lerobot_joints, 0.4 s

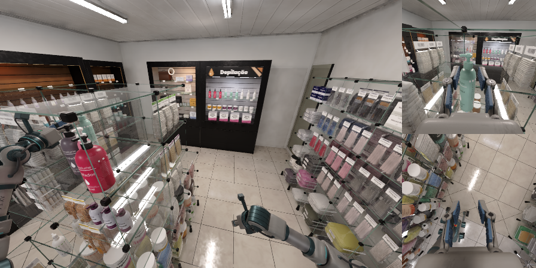R joints 68 50 -59 123 -118 91 51, 494 -186 1216, 46 11 -88, 23 -97 1, 40. L joints 98 61 -44 62 -97 40 -15, 636 581 1688, 99 -5 16, -5 -100 0, 39. Torso joints 557. Base. Head 0 25. Camera 79 3 1893, 90 0 -43, 0 -100 0
{"right_j1.pos": 68.2, "right_j2.pos": 50.3, "right_j3.pos": -59.4, "right_j4.pos": 123.0, "right_j5.pos": -117.8, "right_j6.pos": 91.3, "right_j7.pos": 50.8, "right_grip.pos": 41, "left_j1.pos": 98.3, "left_j2.pos": 61.1, "left_j3.pos": -43.9, "left_j4.pos": 61.6, "left_j5.pos": -97.1, "left_j6.pos": 39.6, "left_j7.pos": -14.6, "left_grip.pos": 41, "t1.pos": 556.9, "forward.pos": 0.0, "left.pos": 0.0, "turn_left.pos": 0.0, "pan.pos": 0.0, "tilt.pos": 25.0}

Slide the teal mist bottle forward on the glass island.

{"right_j1.pos": 68.2, "right_j2.pos": 50.4, "right_j3.pos": -59.4, "right_j4.pos": 123.0, "right_j5.pos": -117.8, "right_j6.pos": 91.2, "right_j7.pos": 50.7, "right_grip.pos": 41, "left_j1.pos": 101.2, "left_j2.pos": 53.8, "left_j3.pos": -43.6, "left_j4.pos": 50.0, "left_j5.pos": -95.6, "left_j6.pos": 39.0, "left_j7.pos": -23.0, "left_grip.pos": 41, "t1.pos": 556.9, "forward.pos": 0.1, "left.pos": 0.0, "turn_left.pos": 0.0, "pan.pos": 0.0, "tilt.pos": 25.1}
